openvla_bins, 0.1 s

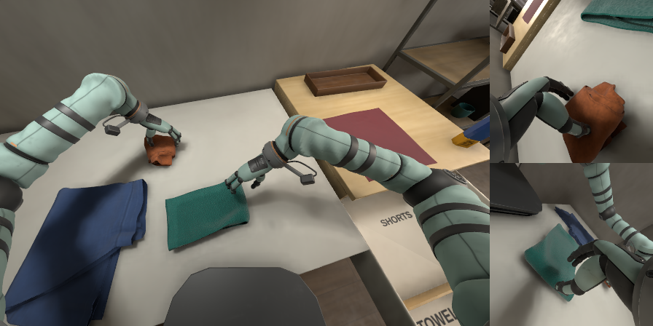R -2 66 437, -20 58 79, -94 12 -32, 44, tips 12 11 104, 18 67 105, 3 68 105. L -274 -66 555, -24 57 79, -94 8 -34, 62, tips 13 -2 104, 17 -77 106, 3 -77 105. Base. Head 0 42. Camera 1232, 0 -54 -84

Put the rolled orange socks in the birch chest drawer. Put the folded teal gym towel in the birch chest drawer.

126 133 133 128 128 128 138 128 128 128 128 128 128 128 128 128 128 129 130 128 128 128 196 128 128 128 128 128 128 128 128 128 128 128 128 128 128
